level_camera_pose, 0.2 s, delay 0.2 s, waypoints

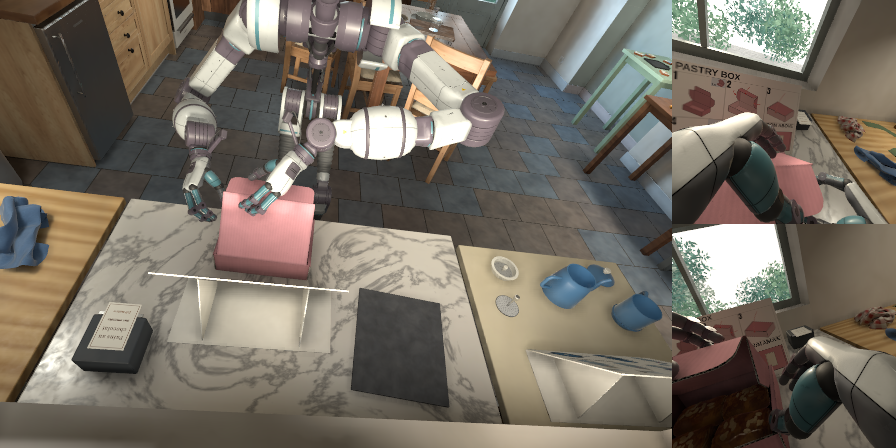R -227 815 715, 60 67 -44, -49 -13 -86, 43, tips 24 26 153, 30 90 155, 6 90 155. L -124 697 697, -73 68 9, 2 -10 99, 87, tips 21 -4 154, 30 -111 155, 6 -111 154. Base. Camera 917, 13 75 65, 99 -17 0
R443704429560567456451487414043t500500500i500500500m500500500 L469674424427568509502490599087t500500500i500500500m500500500 B500500500

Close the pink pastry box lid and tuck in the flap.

R443705429560567456451486414044t496499500i500499500 L469677424427568498502505600069t501486500i500510500m500505500 B501500500
